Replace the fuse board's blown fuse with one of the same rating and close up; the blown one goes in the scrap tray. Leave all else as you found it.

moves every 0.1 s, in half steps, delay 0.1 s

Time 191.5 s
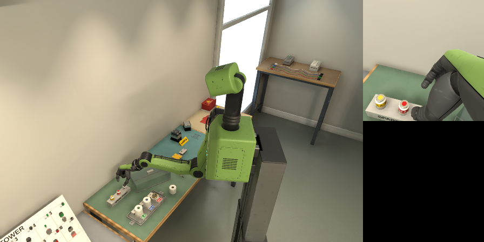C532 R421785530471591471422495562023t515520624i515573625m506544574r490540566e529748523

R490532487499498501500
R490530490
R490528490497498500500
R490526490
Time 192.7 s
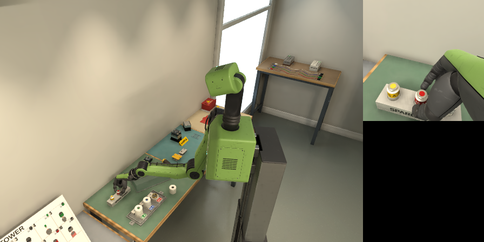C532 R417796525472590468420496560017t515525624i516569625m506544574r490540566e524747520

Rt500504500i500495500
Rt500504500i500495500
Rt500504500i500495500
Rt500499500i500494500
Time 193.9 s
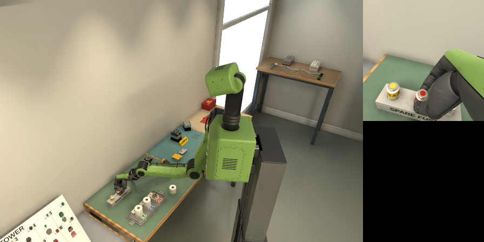C532 R417796525472590468420496560007t515530624i516560625m506544570r490540561e524747520

R500498500m500500497r500501497
R500484500
R500468500
R503446500t502514496m500500497r500501498
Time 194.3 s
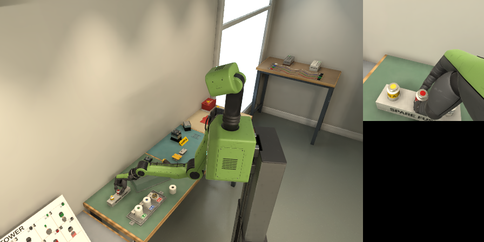C532 R417795525472590468420496560007t515530624i516561625m506544566r490541558e525747520

R510428499
R534428498500500500500
R559442495
R579468493500500500500
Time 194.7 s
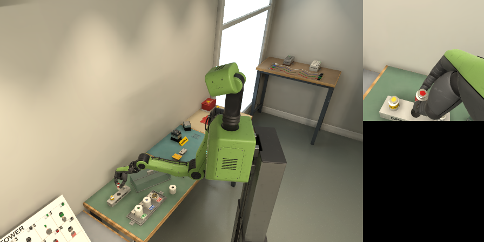C532 R421781526471591469420496560007t515530624i516561625m506544564r490542556e528748521

R592492492
R598506492500500500500
R596508493
R595508492
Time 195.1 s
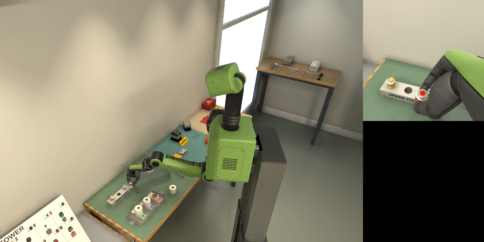C532 R440778524471591469421495561007t515530624i515561625m506544563r490542556e546751521

R595506492499500499500
R589506492
R579506493
R561504494
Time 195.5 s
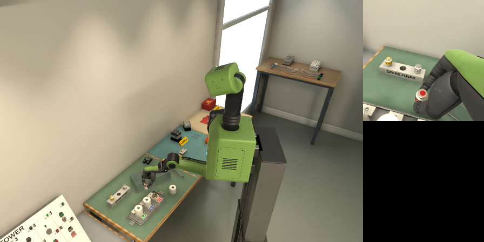C532 R460779523471591469421495561007t515530624i515561625m506544563r490542556e567749522

R541502496
R520502498
hold
hold
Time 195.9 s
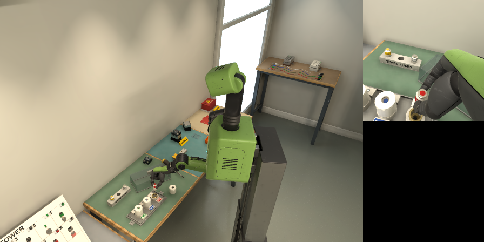C532 R470780523471591469421496561007t515530624i515561625m506544563r490542556e578747523

hold
hold
R499518499
R496534499
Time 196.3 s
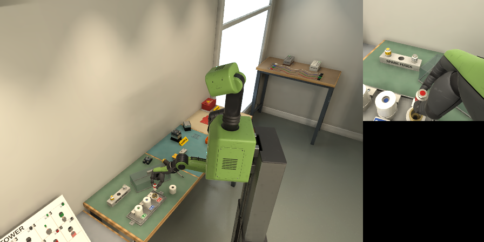C532 R470780522472591469421496561007t515530624i515561625m506544563r490542556e577747523

R496542499500500500500
R497542500
R500538500500500500500
R500534500
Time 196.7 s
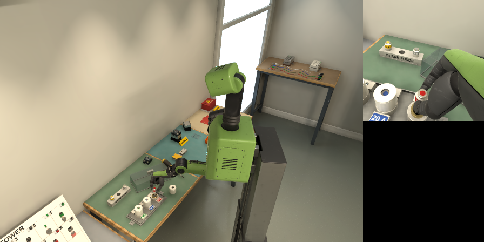C532 R469788522472591468420496560007t515530624i515561625m506544563r490542556e577747521

R500532500
R500528500
R500516500
hold
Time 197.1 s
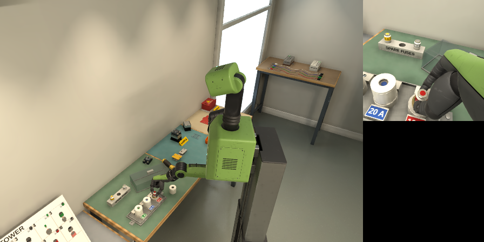C532 R469795522472590468420496560007t515530624i515561625m506544563r490542556e577747520

R500500500500500500500
hold
Rt501510497i502490497m500501499r500501500
Rt500504499i500497499m500501500
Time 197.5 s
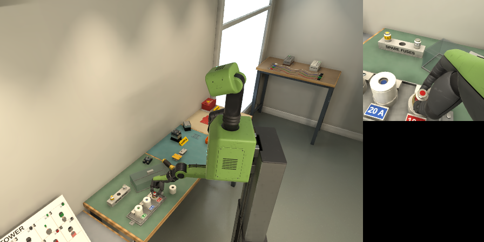C532 R469795522472590468420496560007t515530624i516561625m506544563r490542556e577747520

Rt500499500i500501500m500499500r500499500
Rt500498500i499502500m500499501r500499500
Rt500497500i500503500
Rt500496500i500504500
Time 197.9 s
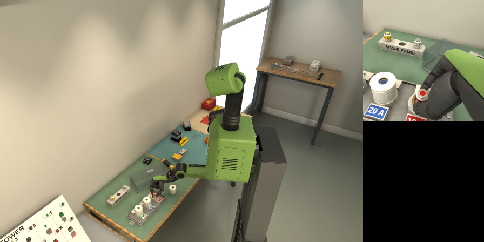C532 R469795522472590468420496560011t515528624i515563625m506544564r490542556e577747520

Rt500492500i500510500m500499503r500499504
R500500500t500494500m500499507r500499507
Rm500499507r500499508
Rm500501506
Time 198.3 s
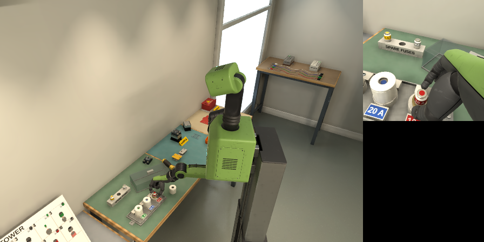C532 R469796522472590468420496560022t515521624i515572625m506543569r490541561e577747520

R500498500m500501504r500500503
R500484500r500500502
R503468500t500496500i500504500
R513452507504498499500t500490500i500510500
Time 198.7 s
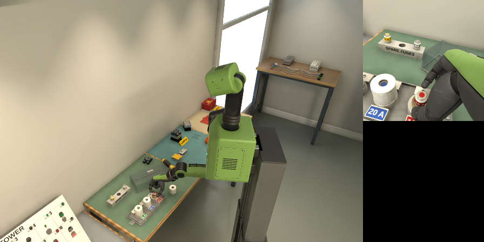C532 R469793522472590468420496560023t515520624i515574625m506544574r490540566e577747521

R527446516509496497500
R534464520513492493500
R536486523519486488500
R538500525521482485500
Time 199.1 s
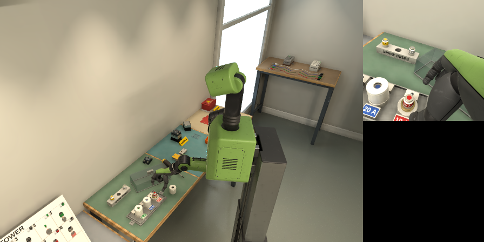C532 R475785526476594474417495556037t515511624i515583625m506544574r490540566e581745526

R539504526523482486500
R542506526521482485500
R542506526521482485500
R542506526520482486500
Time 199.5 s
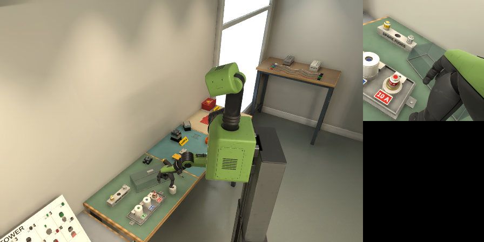C532 R485786533490599488410496543038t515511624i515583625m506544574r490540566e585741533

R542506526519484488500
R536506523513488490500
R527504516510492493500
R515502507
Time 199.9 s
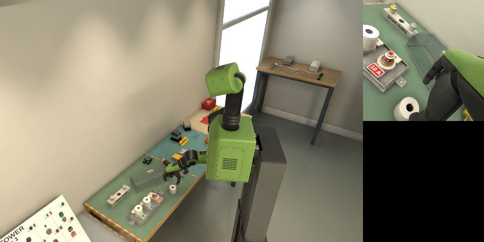C532 R493787538499600499406499533038t515511624i515583625m506544574r490540566e590736541

R504502501501498499500
hold
hold
R499516496
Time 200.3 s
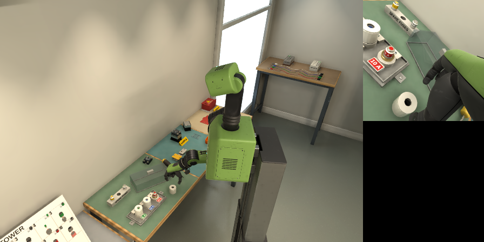C532 R495787539500600501405500531038t515511624i515583625m506544574r490540566e591735543

R496532493499498499500t500502500i500499500
R496544493500496500500t500501500
R497550494500496500500
R500546497500496500500i500499500
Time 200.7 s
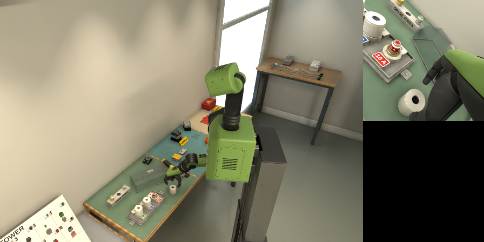C532 R494795538500600500404500529037t515512624i515582625m506544574r490540566e591737539

R500536500
R500520500
hold
hold
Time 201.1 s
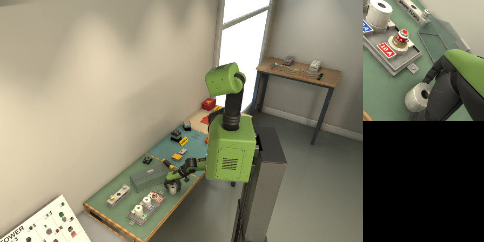C532 R494801538500600500404500528036t515512624i515582625m506544574r490540566e590739535

R500500500
Rt500504500i500496500
Rt500505500i500495500
Ri500495500
Rt500504500i500495500
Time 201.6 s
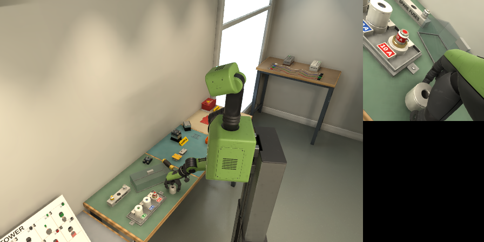C532 R494801538500600500404500528031t515515624i515578625m506544574r490540566e590739535

Rt500504500i500495500
Rt500504500i500495500
Rt500504500i500495500
Rt500499500i500499500
Rt501507499i501492498m500500499r500500499
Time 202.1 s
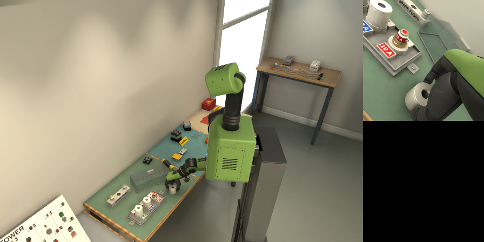C532 R494801538500600500404500528024t515519624i515572626m506544574r490540566e590739535

Rt501515497i502484496m500500497r500500497
Rt502522495i503479494
Ri502481495m500500497r500500497
R500498500t502522495i502480494m500500497r500500497
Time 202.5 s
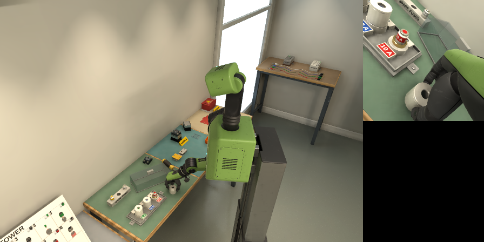C532 R494801538500600500404500528022t515520624i516570625m507544571r490541563e590739535

R499486499m500500497
R499468499500502500500m500500497r500500497
R501444499500504500500
R497428497500506500500m500500497r500501497
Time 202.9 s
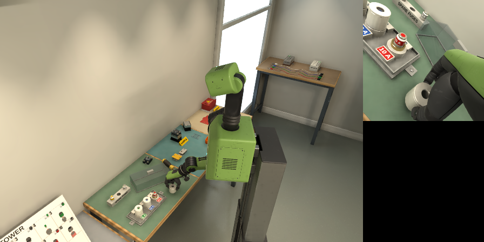C532 R494798538500600500404500529022t515520624i515570625m507544568r490541560e590738536

R480426488
R459436475501500501500m500500497r500501498
R438464459501490499500
R424490451501484499500
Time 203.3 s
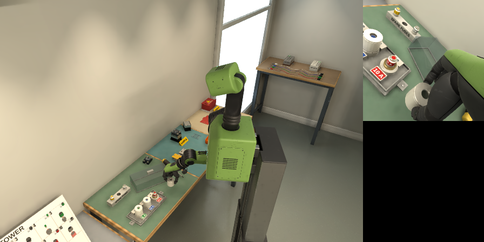C532 R490783535500600500405500531022t515520624i515570625m507544564r490542557e586740537

R420500449500482500500m500501499r500501499
R429502455500482500500
R448502467499488501500
R465502478499492501500
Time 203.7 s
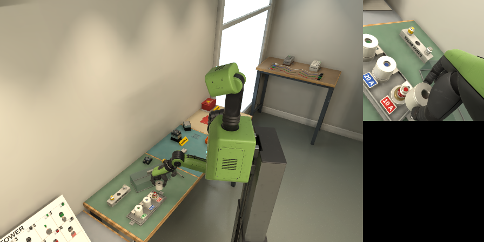C532 R474782525500600501402500519022t515520624i515570625m507545563r490543556e569749521

R483500488
hold
hold
hold
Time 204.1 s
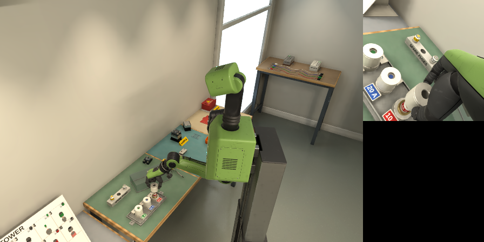C532 R469782522500600500401500515022t515520624i515570625m507545563r490543556e564750517

R500512500
R501524501
R503532500
R501536499
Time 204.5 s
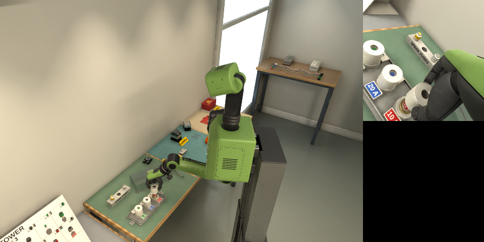C532 R469785522500600500401500515022t515520624i515570625m507545563r490543556e565750517

R500534500
R500528500500500500500
R500522500
R500514500
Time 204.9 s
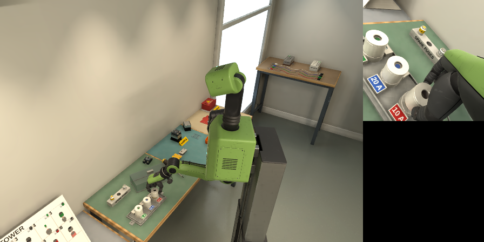C532 R469792522500600500401500515022t515520624i515570625m507545563r490543556e566750517

hold
hold
Rt501516496i502484496m500500501
Rt500501499i500499499m500500502r500500502
Rt500495500i501505500r500499502
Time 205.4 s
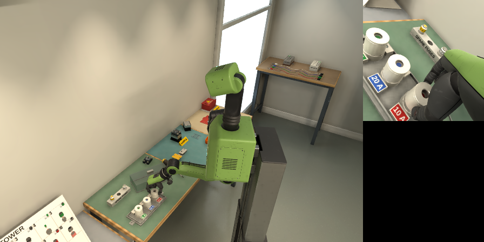C532 R469793522500600500401500515022t515521624i515571625m507545563r490543556e566750517

Rt495496500i505504500m500500502r500499503
R500502500t488499500i512500500m500500502
Rt483505500i516494500m500500503r500500502
Rt484508500i515492500
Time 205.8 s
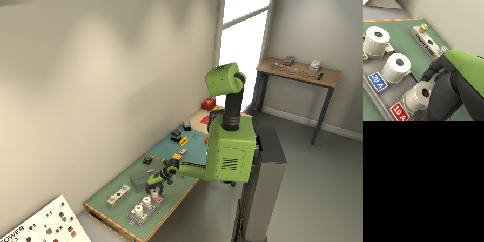C532 R469794522500600500401500515027t506517624i524574625m507545566r490542559e566750517

Rt493510500i506491499r500500501
Rt504514500i497487498r500500501
Rt512518499i491483496m500500501
Rt515512500i491485496
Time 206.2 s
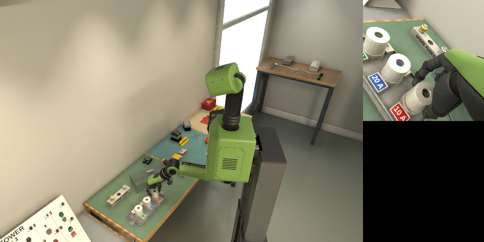C532 R469794522500600500401500515011t497528624i533564625m507545568r490542560e566750517

Rr500500501
Rt515511499i491486495
Rt515512497i491486494
Rt515513496i490485494m500500501
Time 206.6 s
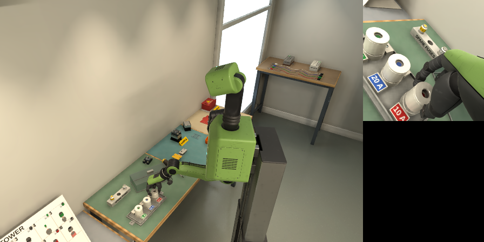C532 R469794522500600500401500515014t501526625i530565625m507545569r490542561e566750517

Rt516515496i491485494
Rt515516495i491484494
Rt514518495i493483495
Rt512519495
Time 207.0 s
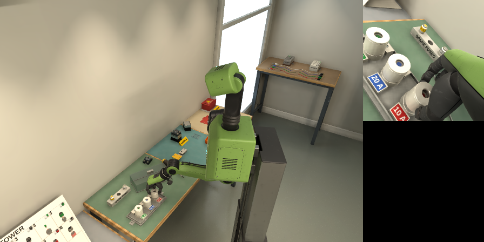C532 R469794522500600500401500515021t511522624i519570625m506545569r490542561e566750517

Rt505500500i497500500
Rt502497500i498502500
Rt502495500i499504500
Rt498496500i501503500
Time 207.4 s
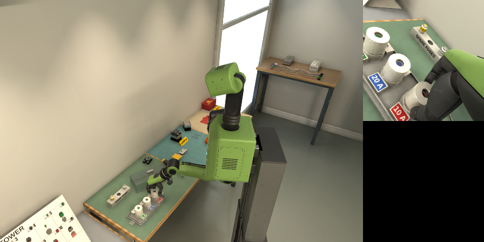C532 R469794522500600500401500515025t517519624i514573625m507545569r490542561e566750517

Rt490499500i508501500
Rt483504500i516497500
Rt481508499i518493499
Rt488509499i512491499
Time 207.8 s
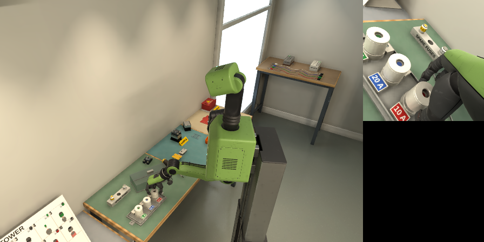C532 R469794522500600500401500515025t504519625i527573626m507545569r490542561e566750517

Rt499512500i502488499
Rt509516500i493484497
Rt513518498i490482495
Rt515512499i491485495
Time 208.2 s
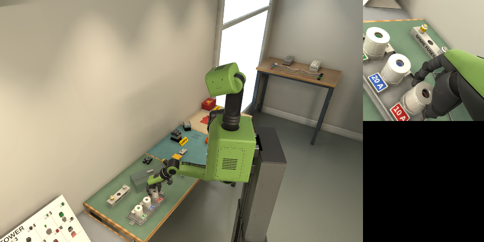C532 R469794522500600500401500515011t497529624i534564625m507545569r490542561e566750517

Rt515511499i490486495
Rt516511498
Rt516513497i490485494
Rt516515496i491485494
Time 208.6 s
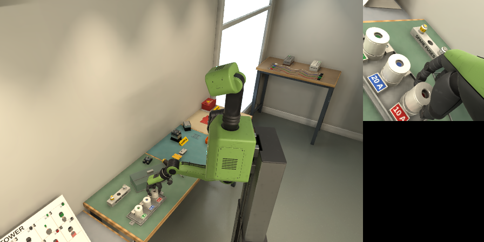C532 R469794522500600500401500515016t502525624i529566626m507545569r490542561e566750517

Rt516516496i491484494
Rt514518495i492483494
Rt513519494
Ri498481495
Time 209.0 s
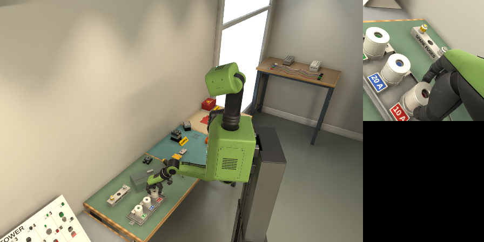C532 R469794522500600500401500515021t513521625i517570625m507545569r490542561e566750517

Rt503499500i498501500
Rt501495500i499504500
Rt499495500i499504500
Rt493497500i505502500
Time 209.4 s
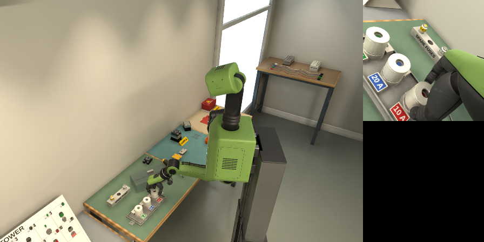C532 R469794522500600500401500515026t517518624i514573625m507545569r490542561e566750517

Rt485501500i513499500
Rt481506500i519494500
Rt484509500i516492500
Rt495511500i506490499
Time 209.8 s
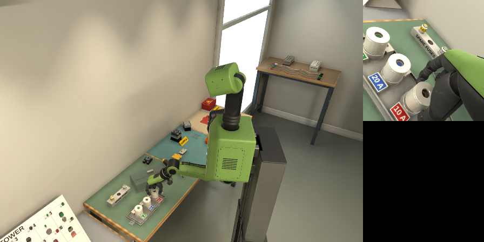C532 R469794522500600500401500515023t499520625i531571625m507545569r490542561e566750517

Rt506515499i495486497
Rt512518498i490482495
Rt515512499i491485495
Ri491485495
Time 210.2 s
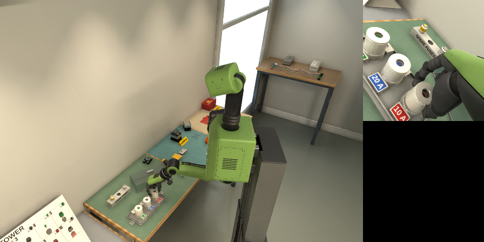C532 R469794522500600500401500515011t498528624i533564625m507545569r490542561e566750517

Rt515512499i491485495
Rt515513497i490485494
Rt516514496i490485494
Rt517516496i491484494
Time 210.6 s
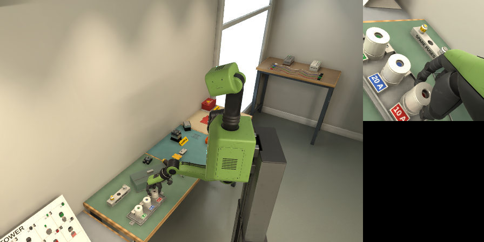C532 R469794522500600500401500515017t502524624i528567625m507545569r490542561e566750516

Rt516517495i492483494
Rt514519495i494482494
hold
Rt503500500i497500500
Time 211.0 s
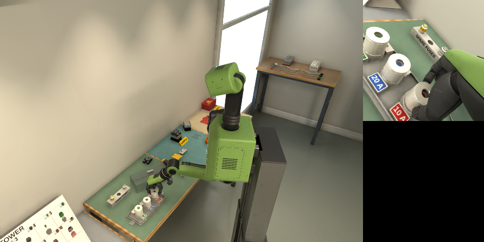C532 R469794522500600500401500515022t515521625i516570625m507545569r490542561e566750517

Rt501497499i499503500
Rt501495499i499504500
Rt497497500i503503500
Rt489499500i510500500
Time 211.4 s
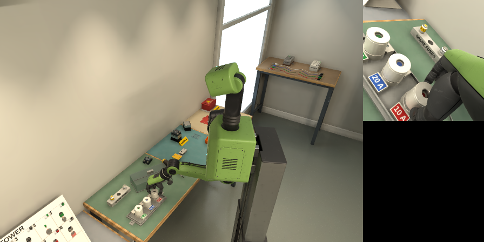C532 R469794522500600500401500515027t517517624i514574625m507545569r490542561e566750517

Rt482505500i517495500
Rt481508500i517492500
Rt490510500i510491499
Rt501513500i499488498
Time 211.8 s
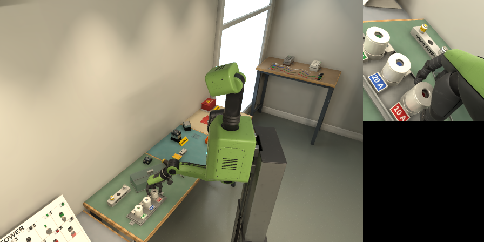C532 R469794522500600500401500515020t496522624i533569625m507545569r490542561e566750517

Rt511517499i492484496
Rt512517498i490482495
Rt515512499i492485495
Ri491486495
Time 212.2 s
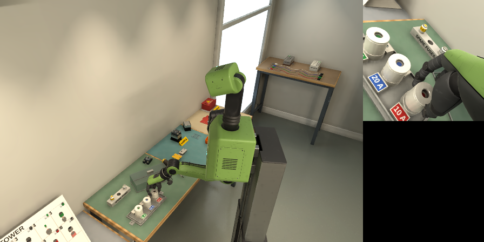C532 R469794522500600500401500515011t498529624i533564625m507545569r490542561e566750517

Rt516512498i490486495
Rt516513497i490486494
Rt516514496i490485494
Rt516516495i491484494
